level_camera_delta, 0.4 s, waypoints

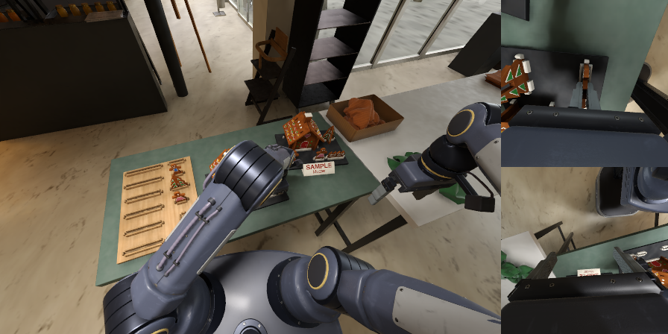R 361 419 215, 0 100 0, -99 0 -12, 110. L 98 694 386, 0 100 0, 32 0 -95, 7. Base. Camera 1538, 0 81 59, 100 0 0

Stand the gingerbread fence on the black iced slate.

R500500500 L500503500500500500515 B500500500
